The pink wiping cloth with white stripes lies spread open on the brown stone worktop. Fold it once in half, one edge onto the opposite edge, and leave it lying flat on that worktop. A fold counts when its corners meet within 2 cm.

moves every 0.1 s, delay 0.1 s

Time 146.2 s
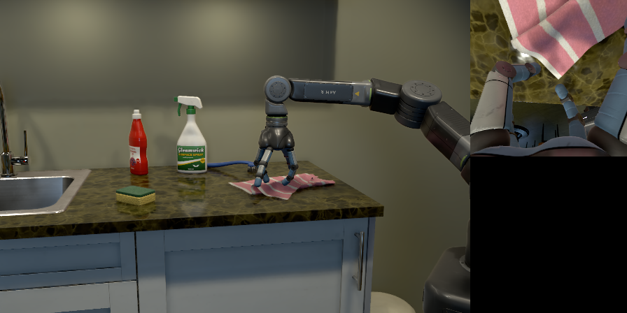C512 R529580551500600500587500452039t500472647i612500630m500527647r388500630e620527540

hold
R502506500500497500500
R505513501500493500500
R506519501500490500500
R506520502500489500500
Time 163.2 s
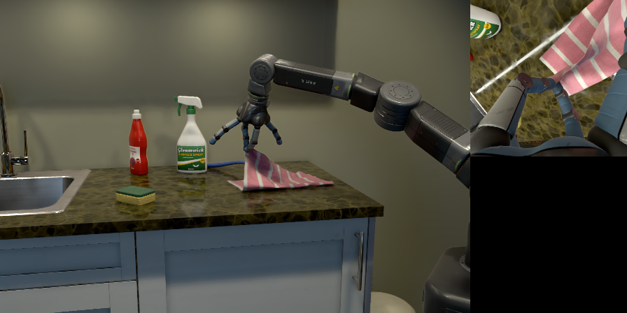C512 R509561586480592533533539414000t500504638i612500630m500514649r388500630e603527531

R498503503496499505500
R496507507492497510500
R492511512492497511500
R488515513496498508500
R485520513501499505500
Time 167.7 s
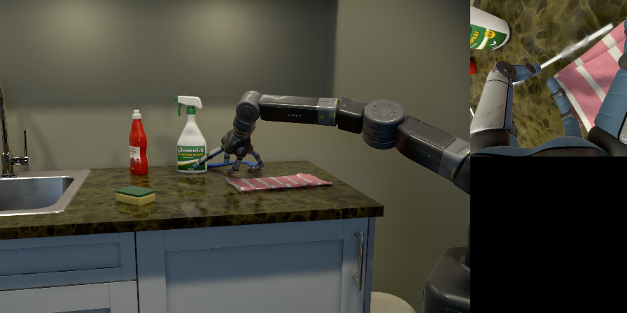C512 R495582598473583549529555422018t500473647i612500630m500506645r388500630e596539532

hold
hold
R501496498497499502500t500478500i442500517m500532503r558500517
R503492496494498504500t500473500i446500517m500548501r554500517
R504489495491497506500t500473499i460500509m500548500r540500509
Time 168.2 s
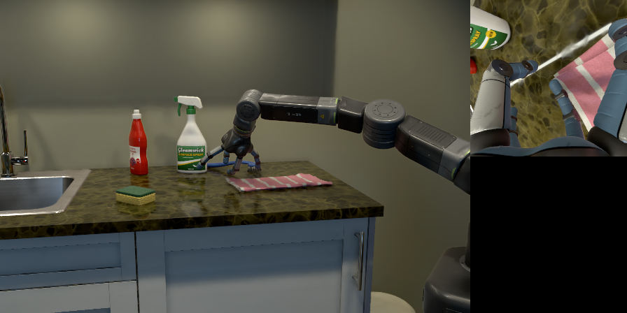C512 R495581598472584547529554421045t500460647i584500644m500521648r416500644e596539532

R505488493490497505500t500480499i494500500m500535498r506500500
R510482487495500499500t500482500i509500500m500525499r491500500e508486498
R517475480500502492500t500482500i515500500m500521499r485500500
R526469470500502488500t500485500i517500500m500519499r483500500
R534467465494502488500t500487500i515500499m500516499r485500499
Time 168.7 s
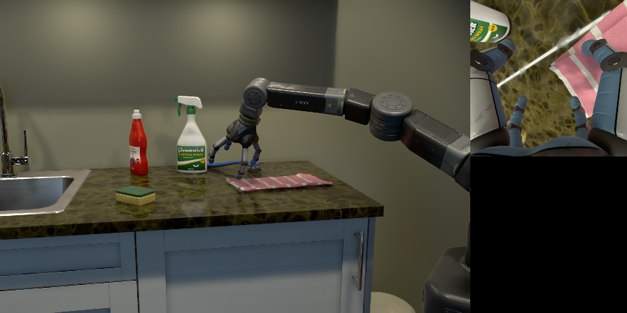C512 R499573592472587541530548418131t500426647i573500647m500573647r427500647e601534533

R541468461488501489500i510500500r490500500
R544471459485500490500t500494500i504500500m500504500r496500500e525474498
R546475458484500491500
R547478457484500491500t500499500
R548482456484500491500
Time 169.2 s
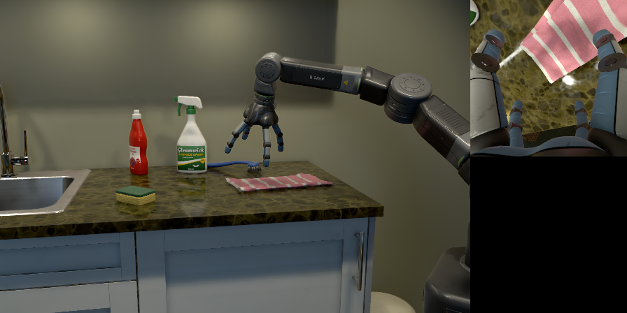C512 R517561575486596526535529411150t500414647i586500647m500586646r414500647e610522532

R548485456484500491500
R546488457485500492500
R543490459487500493500e533484498
R537493465490500495500
R530496471492500496500
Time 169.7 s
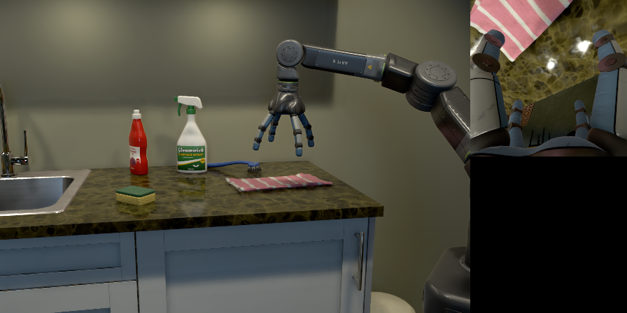C512 R537555556497600506537506407150t500414647i586500647m500586646r414500647e624515532

R519498482
hold
hold
hold
hold
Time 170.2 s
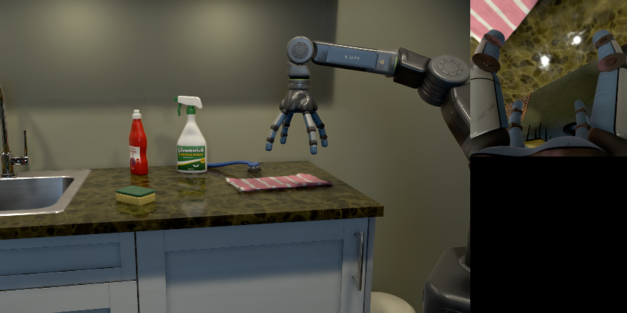C512 R543554550500600500537500407150t500414647i586500647m500586646r414500647e631511531

hold
hold
hold
hold
hold
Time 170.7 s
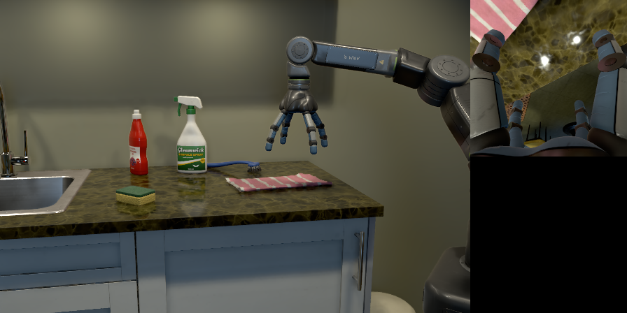C512 R543555550500600500537500407150t500414647i586500647m500586646r414500647e631511532

hold
hold
hold
hold
hold
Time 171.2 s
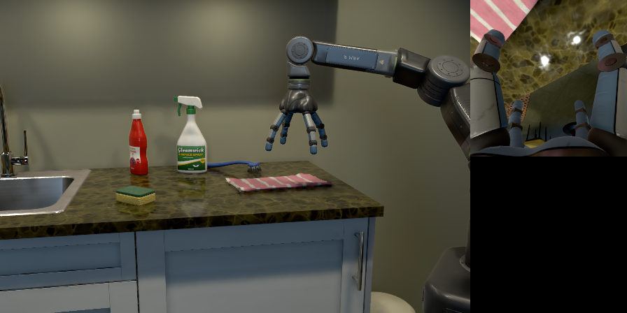C512 R543555550500600500537500407150t500414647i586500647m500586646r414500647e631511532

hold
hold
hold
hold
hold
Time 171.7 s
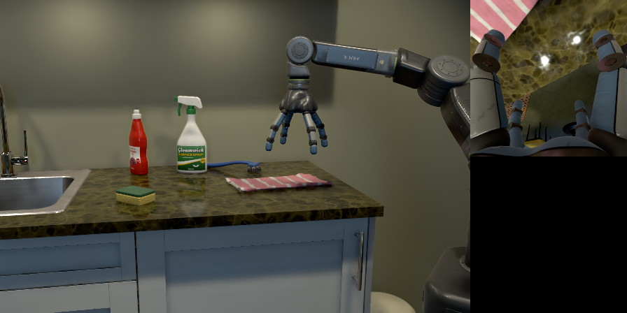C512 R543555550500600500537500407150t500414647i586500647m500586646r414500647e631511532

done
